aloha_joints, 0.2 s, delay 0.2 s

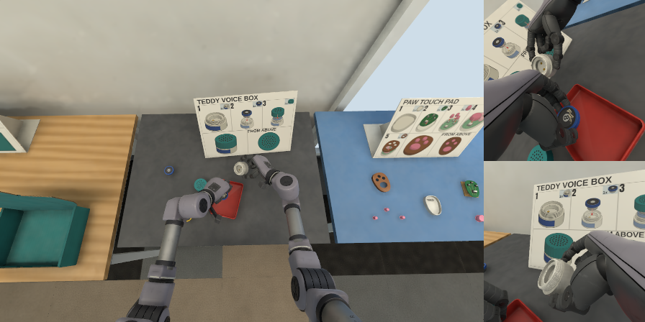R joints 8 -7 57 -113 39 135, 503 18 111, 0 69 -73, 98 16 15, 33, tips 15 13 124, 23 78 126, 5 45 63, -12 43 56, -28 40 51. L joints -11 -1 94 -158 51 141, 389 96 81, 0 0 -100, -87 50 0, 36, tips 15 -21 124, 23 -72 125, 5 -72 125, -12 -43 57, -28 -40 51. Torso joints 646. Base. Camera 216 4 933, 36 3 -93, 8 -100 0
[-0.200, -0.010, 1.634, -2.756, 0.898, 2.455, 0.38, 0.015, -0.021, 0.124, 0.023, -0.072, 0.125, 0.005, -0.072, 0.125, -0.012, -0.043, 0.057, -0.028, -0.040, 0.051, 0.132, -0.115, 0.986, -1.968, 0.673, 2.357, 0.35, 0.015, 0.013, 0.124, 0.023, 0.078, 0.126, 0.005, 0.045, 0.063, -0.012, 0.043, 0.056, -0.028, 0.040, 0.051, 0.646, 0.000, 0.000, 0.000]

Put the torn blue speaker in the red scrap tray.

[-0.174, -0.011, 1.473, -2.702, 0.779, 2.372, 0.23, 0.016, -0.038, 0.120, 0.022, -0.064, 0.124, 0.005, -0.063, 0.122, -0.012, -0.042, 0.057, -0.028, -0.040, 0.051, 0.132, -0.114, 0.987, -1.969, 0.674, 2.358, 0.19, 0.021, 0.050, 0.114, 0.020, 0.043, 0.114, 0.005, 0.045, 0.063, -0.012, 0.042, 0.056, -0.027, 0.040, 0.051, 0.646, 0.000, 0.000, 0.000]
